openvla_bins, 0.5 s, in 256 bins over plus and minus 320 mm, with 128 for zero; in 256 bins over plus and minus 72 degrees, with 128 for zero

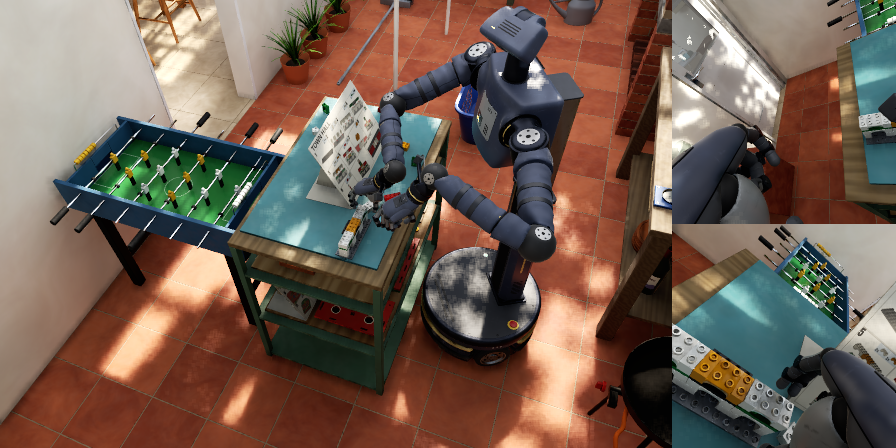R 100 -60 1950, 7 64 76, -91 -27 31, 57, tips 15 11 124, 24 82 126, 6 83 125, -10 41 62, -21 39 57. L 172 4 1636, 7 65 76, 99 -15 3, 35, tips 15 -12 111, 15 -81 112, 6 -43 74, -10 -40 66, -21 -39 59. Base. Camera 2437, -7 -65 -76

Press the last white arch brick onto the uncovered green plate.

133 134 130 128 128 128 150 128 128 128 128 128 128 128 128 128 128 128 129 128 128 129 128 128 128 128 128 128 95 128 128 128 128 128 128 128 128 128 128 128 128 128 128 128 128 128 128
